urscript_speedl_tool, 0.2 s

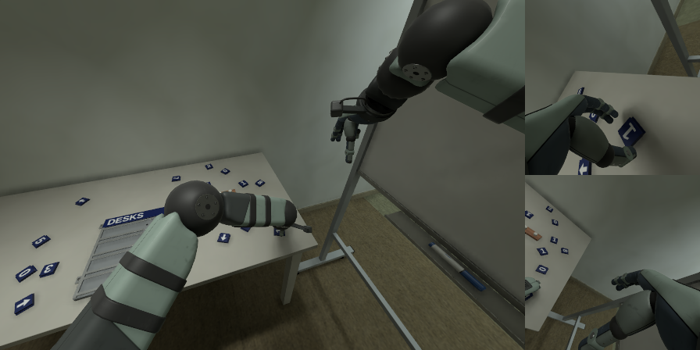R 190 224 387, 0 100 0, 3 0 100, 81, tips 13 -11 103, 20 89 104, 5 90 105, -9 34 55. L 70 595 430, 0 100 -1, -6 -1 -100, 47, tips 13 -9 104, 20 -69 105, 6 -69 105, -8 -34 55. Base. Camera 643, 0 62 78, 100 0 0

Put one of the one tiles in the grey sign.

speedl(in_tool([0.000, 0.000, 0.000, 0.00, 0.00, 0.00]), a=5) # right
rq_move(0) # right
set_thumb([0.000, 0.000, 0.000]) # right
set_index([0.000, 0.000, 0.000]) # right
set_middle([0.000, 0.000, 0.000]) # right
set_ring([0.000, 0.000, 0.000]) # right
speedl(in_tool([-0.008, -0.033, 0.055, 0.00, 0.00, 0.00]), a=5) # left
rq_move(106) # left
set_thumb([0.000, 0.000, 0.000]) # left
set_index([0.000, 0.000, 0.000]) # left
set_middle([0.000, 0.000, 0.000]) # left
set_ring([0.000, 0.000, 0.000]) # left
set_base([0.000, 0.000, 0.00])
